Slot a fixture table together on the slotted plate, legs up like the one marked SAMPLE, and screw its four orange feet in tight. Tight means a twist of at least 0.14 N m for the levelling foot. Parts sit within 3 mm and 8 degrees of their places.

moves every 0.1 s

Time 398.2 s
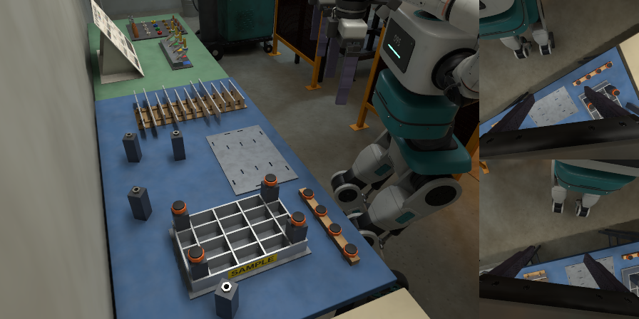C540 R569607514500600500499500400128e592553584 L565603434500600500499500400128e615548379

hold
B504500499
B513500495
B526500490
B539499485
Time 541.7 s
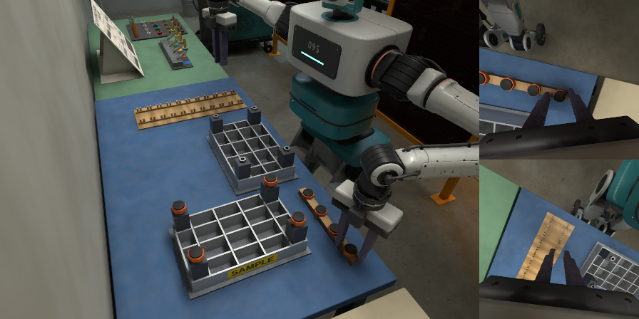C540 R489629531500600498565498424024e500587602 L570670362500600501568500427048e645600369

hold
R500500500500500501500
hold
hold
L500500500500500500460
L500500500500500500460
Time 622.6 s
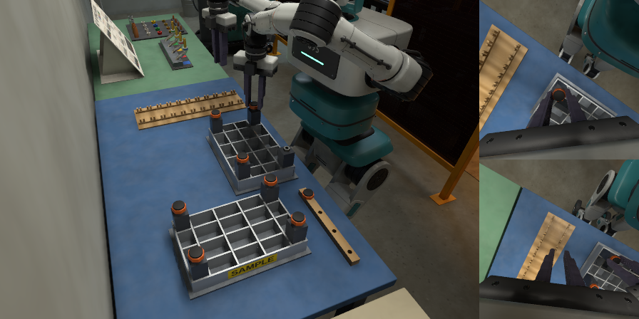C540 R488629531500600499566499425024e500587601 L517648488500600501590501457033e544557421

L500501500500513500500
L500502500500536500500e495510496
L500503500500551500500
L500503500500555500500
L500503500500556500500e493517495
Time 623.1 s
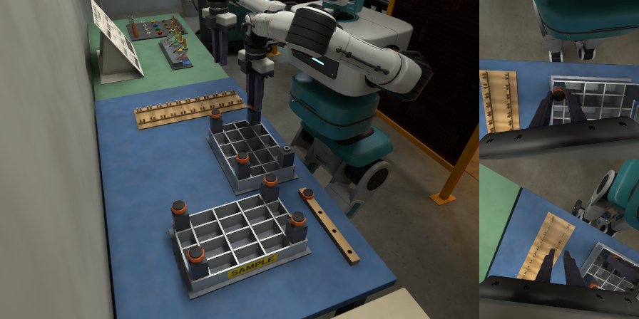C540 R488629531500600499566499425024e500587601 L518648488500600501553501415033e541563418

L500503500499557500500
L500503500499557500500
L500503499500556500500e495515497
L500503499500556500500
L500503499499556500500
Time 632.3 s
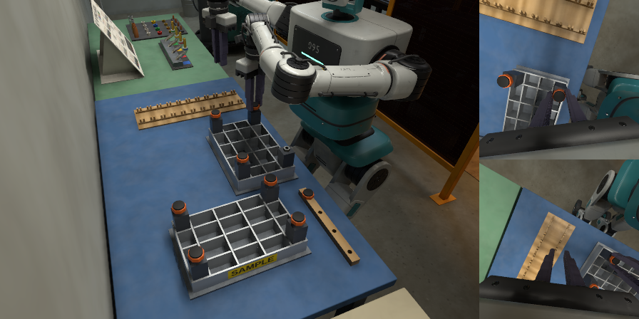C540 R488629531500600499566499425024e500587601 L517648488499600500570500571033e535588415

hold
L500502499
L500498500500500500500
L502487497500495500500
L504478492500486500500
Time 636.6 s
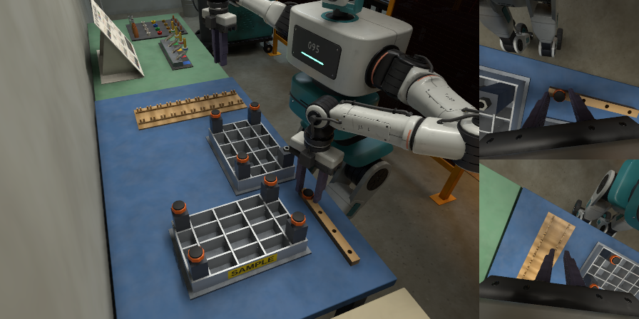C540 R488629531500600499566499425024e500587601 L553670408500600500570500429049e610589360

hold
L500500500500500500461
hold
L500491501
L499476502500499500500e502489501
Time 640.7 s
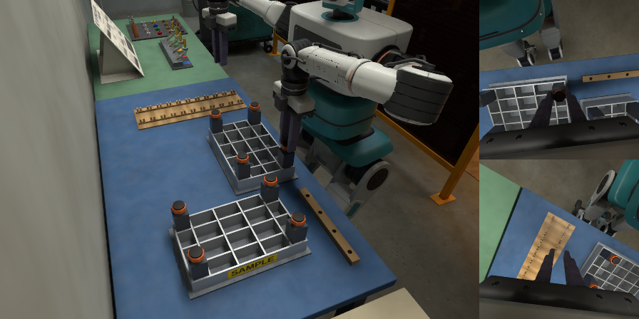C540 R488629531500600499566499425024e500587601 L539647433500600500529500404033e579572370

L500503499501557500500
L500503499501556500500e500509497
L500503500500556500500
L500503500500557500500
L500503499501557499500
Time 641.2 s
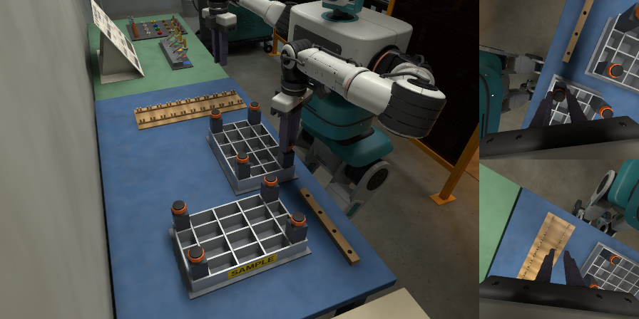C540 R488629531500600499566499425024e500587601 L539647433500600500430500429032e578577369

L500503499501556499500e498509499
L500503500500556500500
L500503500500557500500
L500503500500557499500
L500503500500556499500e498506499
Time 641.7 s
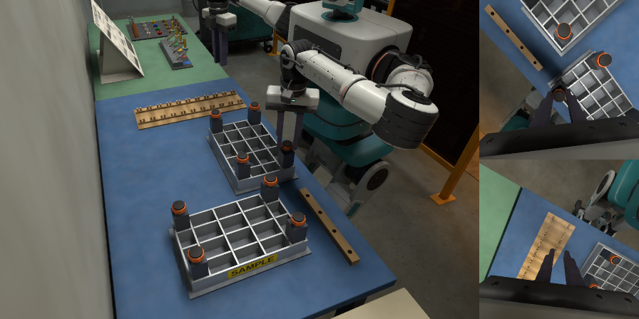C540 R488629531500600499566499425024e500587601 L539647433500600500404500527032e577582368

L500503500500556500500
L500503500500557500500
L500503500500557499500
L500503500500556499500e497508500
L500503500500556500500
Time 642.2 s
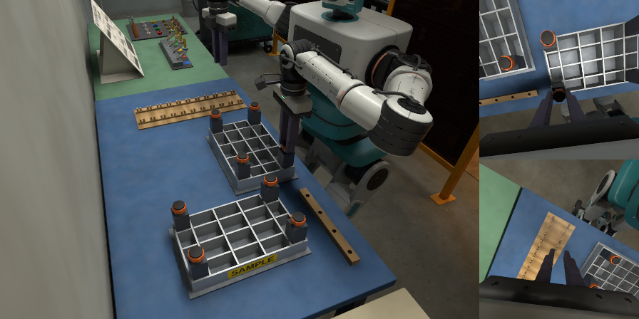C540 R488629531500600499566499425024e500587601 L539647433500600500467500594033e576586368

L501503500500553500500
L501503500500533500500
L501503500500512500500
hold
hold
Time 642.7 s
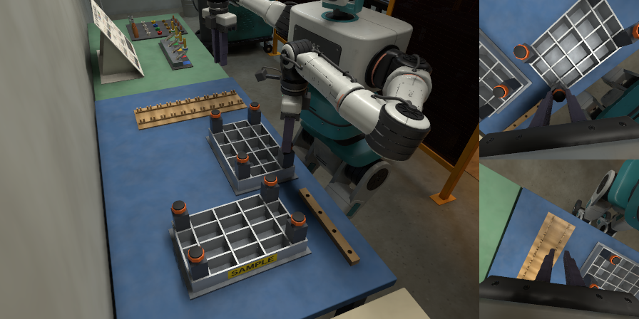C540 R488629531500600499566499425024e500587601 L539647433499600500517500599033e575588368

L500503500500500499514
hold
hold
hold
hold
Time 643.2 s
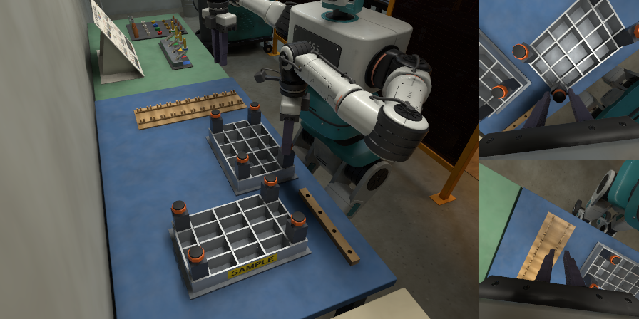C540 R488629531500600499566499425024e500587601 L539648433500600500517500599047e575589368

hold
L500499500500496500500
L501498499500476500500e502492501
L501497499500455500500
L501498500500446500500
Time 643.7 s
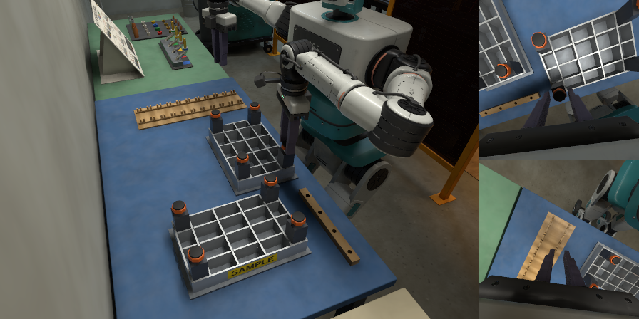C540 R488629531500600499566499425024e500587601 L539647433500600500471500596047e576586368

L500500500499445500500
L500500500499445500500e501490501
L500500500500444500500
L501500500500444500500
L500500500500444500500e502491501
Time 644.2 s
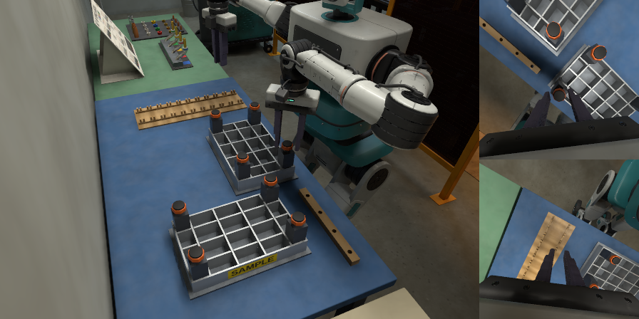C540 R488629531500600499566499425024e500587601 L539647433500600500405500531047e577582368

L500500500500444500500
L500500500500444500500
L500500500500445500500e502491502
L500500500500445500500
L500500500500444499500
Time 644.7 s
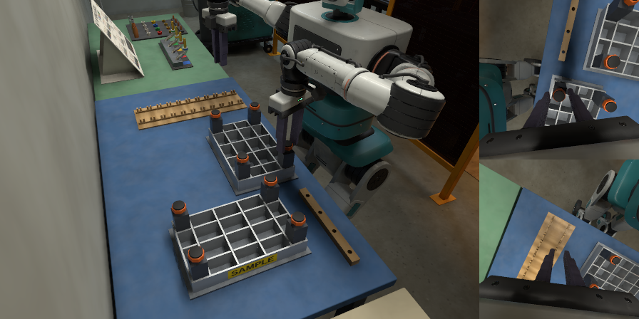C540 R488629531500600499566499425024e500587601 L539647433500600500435500424047e578577369

L500500500500444499500e502490502
L500500500500444500500
L500500500500444500500
L500500500500445500500e503490502
L500500500500445500500
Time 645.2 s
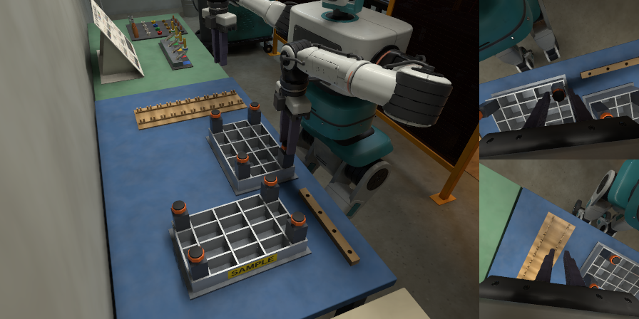C540 R488629531500600499566499425024e500587601 L539648433500600500525500403047e579572370

L500499501500444500500
L500500500500444500500e503489504
L500500500500444500500
L500500500500448500500
L500500500500469500500
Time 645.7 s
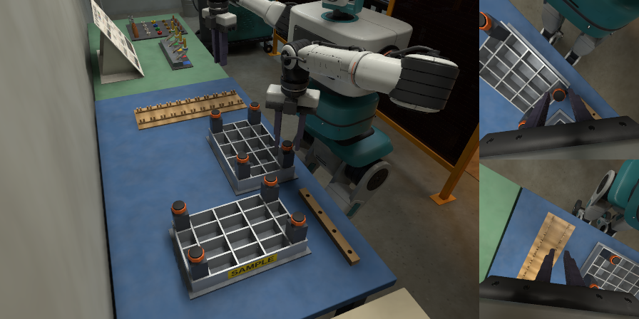C540 R488629531500600499566499425024e500587601 L539647433500600500598500479047e581567372

L500500500500490500500
hold
L500500500500500500500
hold
L500500500500500500460
L500500500500500500460
L500500500500500500460
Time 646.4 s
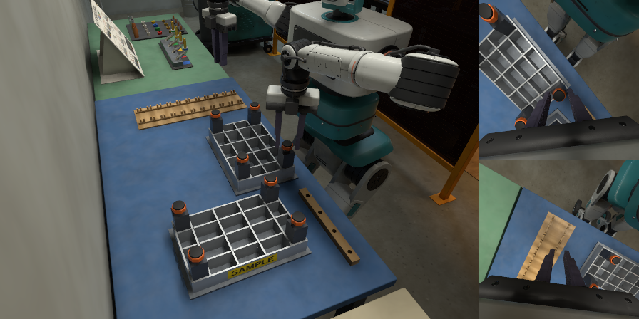C540 R488629531500600499566499425024e500587601 L539647433500600500599500483044e581566372

L500500500500500500460
L500500500500500500490
L500500500500500500490
L500500500500504500490
L500502500500524500500e499503499
L500503500500545500500
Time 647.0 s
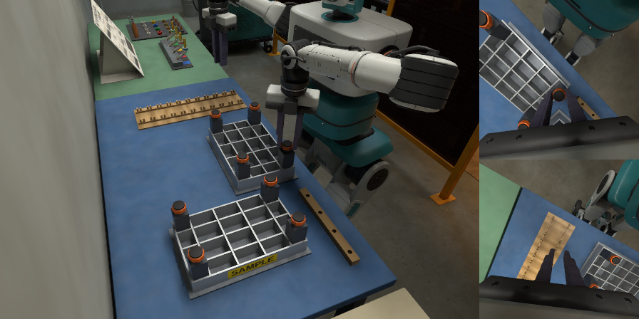C540 R488629531500600499566499425024e500587601 L539647433500600500597500476032e581567372

L500503500500554500500
L500503500500556500500e497511496
L500503500500557500500
L500503500500557500500
L500503500501556500500e498510498
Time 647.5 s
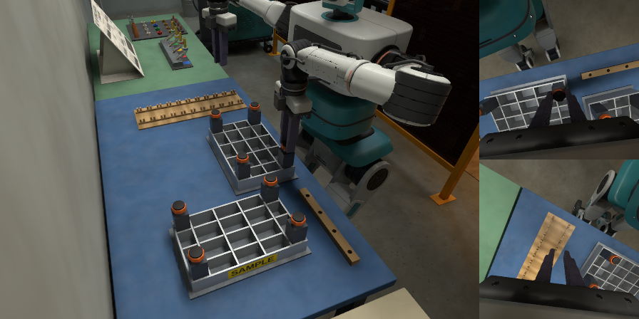C540 R488629531500600499566499425024e500587601 L539647433500600500518500402032e579573370

L500503500501556500500
L500503500500556500500
L500503500500556500500
L500503500501556500500e499509498
L500503500501557499500
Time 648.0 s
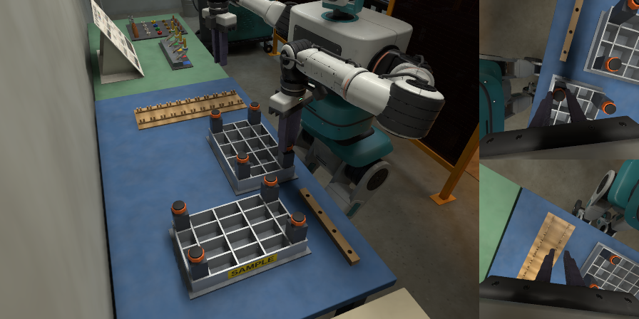C540 R488629531500600499566499425024e500587601 L539647433500600500430500428032e578577369

L500503500500557499500
L501503500500556500500e498508499
L501503500500556500500
L500503500500556499500
L500503500500556499500
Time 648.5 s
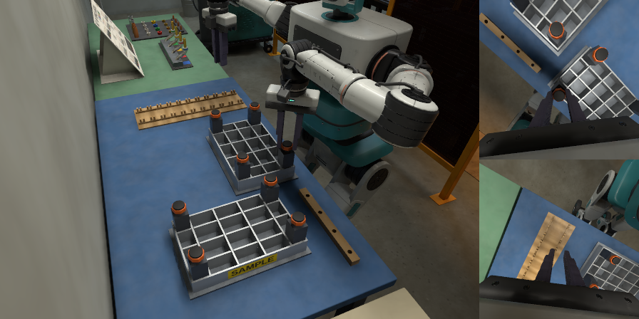C540 R488629531500600499566499425024e500587601 L539648433500600499407500537032e576582369

L501503500500557500500e499508499
L501503499500557500500
L500503500500556499500
L500503500500556499500e498508499
L500503499500552499500
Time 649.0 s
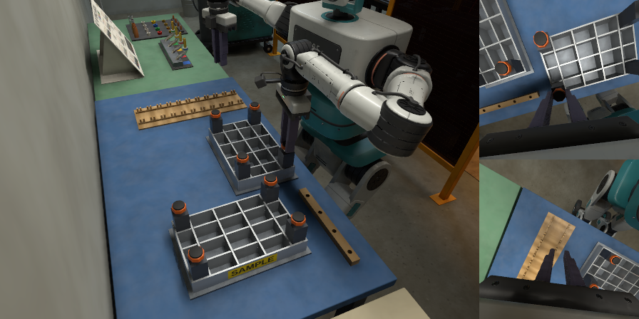C540 R488629531500600499566499425024e500587601 L539648433500600500478500597032e576586368

L500503499500533500500
hold
hold
hold
L500503500500500500514
hold
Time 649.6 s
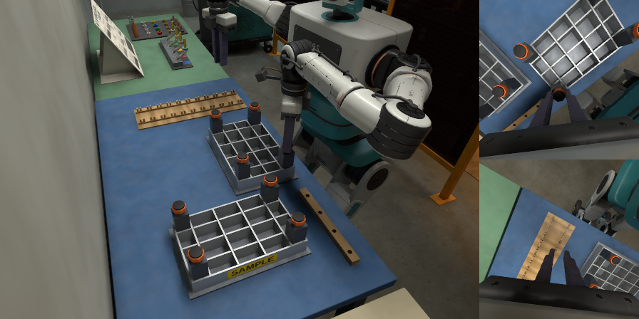C540 R488629531500600499566499425024e500587601 L539648433500600500517500599032e576588368

hold
hold
hold
hold
L500499499500487500500
L500498499500465500500e502491501
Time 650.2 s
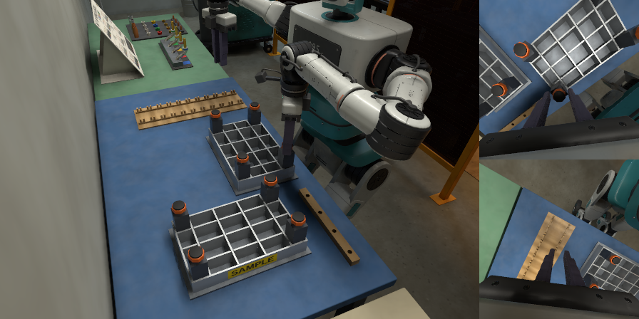C540 R488629531500600499566499425024e500587601 L539648433500600500514500599046e576588368

L500498500500450500500
L500498501500445500500
L500499500500444500500
L500500500500444500500e501491502
L500500500500444499500
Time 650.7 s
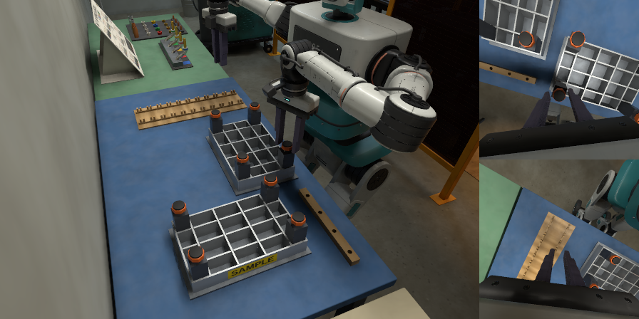C540 R488629531500600499566499425024e500587601 L539648433500600500420500560046e577583368

L500500500500444499500
L500501500500444500500e503490501
L500500500499444500500
L501499500499445500500
L500500500500445500500
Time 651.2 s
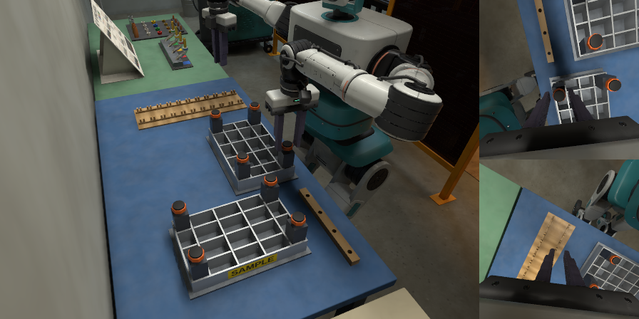C540 R488629531500600499566499425024e500587601 L539648433500600500405500468046e577578369

L500500500500444500500e503491501
L500500500500444500500
L500500501500444500500
L500500500500444500500e503490502
L500500500500445500500
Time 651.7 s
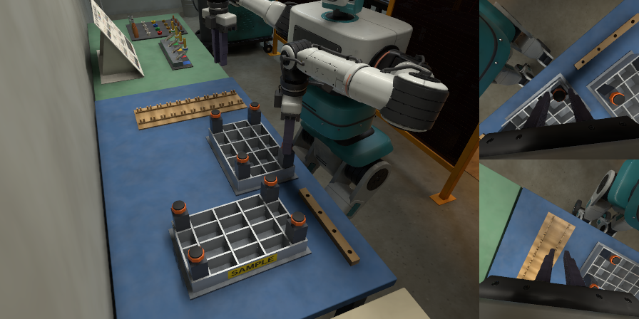C540 R488629531500600499566499425024e500587601 L539648433500600500483500401046e579573370

L500500500500445500500
L500500500500444500500e503489503
L500500500500444500500
L500500500500445500500
L500500500500445500500e503489503
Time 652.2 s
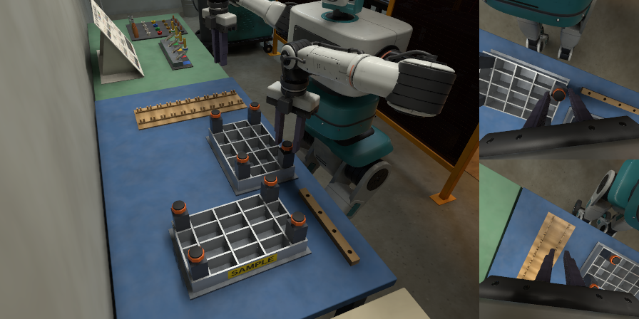C540 R488629531500600499566499425024e500587601 L539648433500600500578500438046e580568371

L500500500500457500500
L500500500500480500500
hold
hold
L500500500500500500500
hold
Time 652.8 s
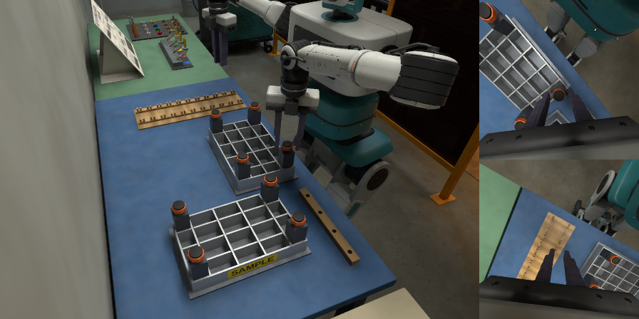C540 R488629531500600499566499425024e500587601 L539648433500600500599500483046e581566372

hold
L500500500500500500460
L500500500500500500460
L500500500500500500460
hold
L500500500500500500467
hold
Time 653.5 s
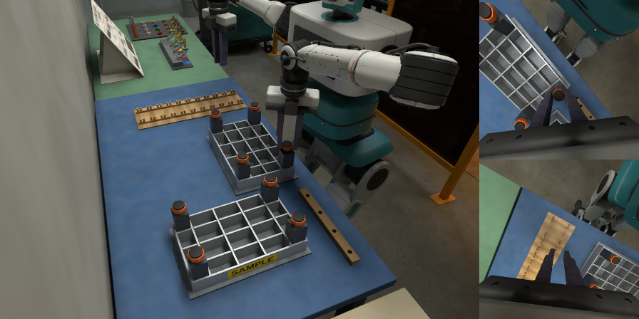C540 R488629531500600499566499425024e500587601 L539648433500600500599500483033e581566372

L500500500500513500500
L500502500501536500500
L500503500501551500500e499510496
L500503500500555500500
L500503500500556500500
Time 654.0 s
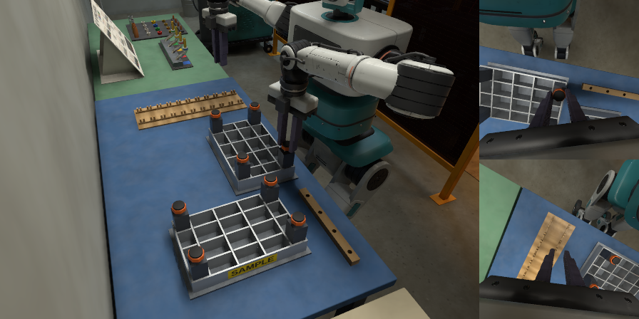C540 R488629531500600499566499425024e500587601 L539648433500600500558500418032e580569371

L500503500501556500500
L500503500501556500500e499510496
L500503500501556500500
L500503500501556500500
L501503500501556500500e498509499
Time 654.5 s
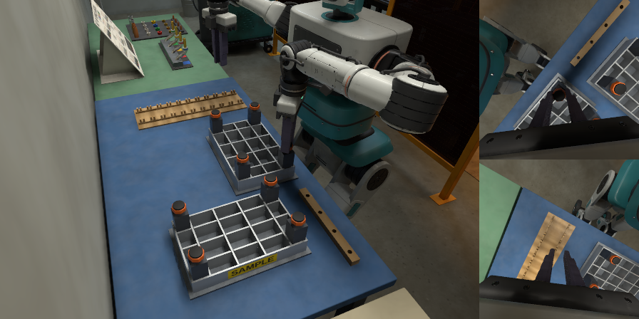C540 R488629531500600499566499425024e500587601 L539648433500600500456500410032e578575369

L501503500500556500500
L501503500500556500500
L500503500500556499500
L500503499500556499500e497509499
L501503499501556499500
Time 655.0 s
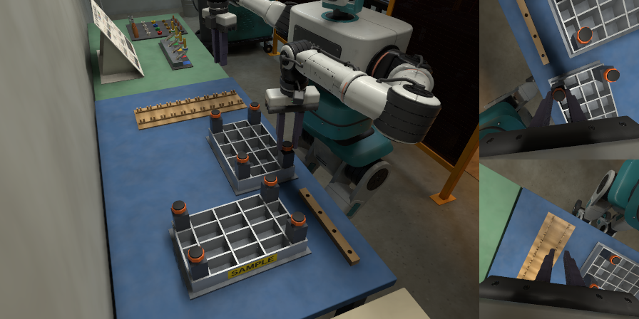C540 R488629531500600499566499425024e500587601 L539648433500600500400500496032e577580369

L501503499500556500500
L501503499500556500500e499507499
L500503499500556499500
L500503499500556499500
L500503499500556500500e498508500
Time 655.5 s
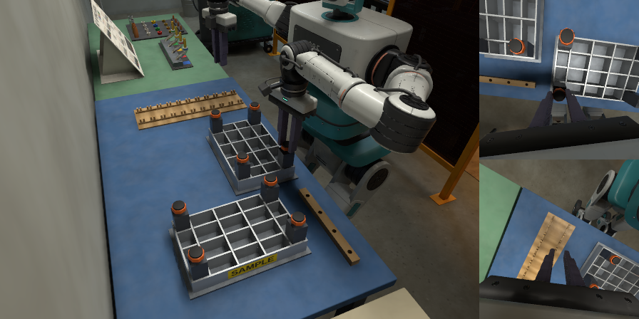C540 R488629531500600499566499425024e500587601 L539648433500600500440500580032e576584368

L500503500500556500500
L500503500499556500500
L500503499500543500500
L500503499500520500500
hold
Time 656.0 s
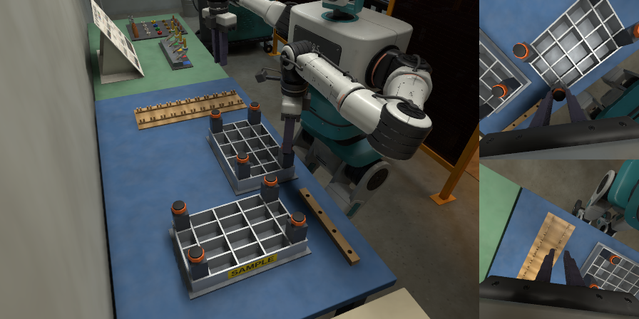C540 R488629531500600499566499425024e500587601 L539648433500600500517500599032e576588368

hold
L500503500499500500514
hold
L500503499500500500500
hold
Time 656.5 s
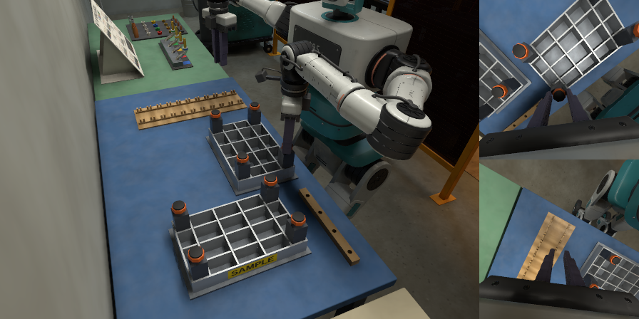C540 R488629531500600499566499425024e500587601 L539648433500600500517500598046e576588368

hold
hold
L500499501500496500500
L500498500500476500500e501492501
L500498500499455500500
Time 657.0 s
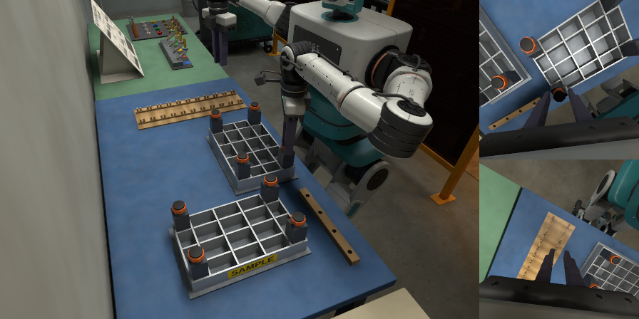C540 R488629531500600499566499425024e500587601 L539648433500600500492500600046e576587368

L500498500500446500500
L500499500500445500500e502491501
L500500500500444500500
L500500500500444500500
L500500500500444500500e502491501
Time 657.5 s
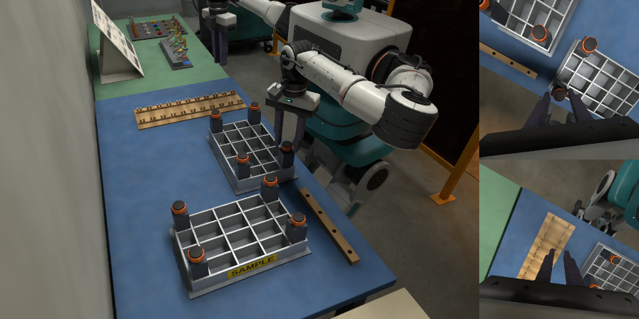C540 R488629531500600499566499425024e500587601 L539648433500600500414500551047e577582368

L500500500500444500500
L500500500500445499500
L500500500500445499500
L500500500500444500500e503489502
L500500500500444500500
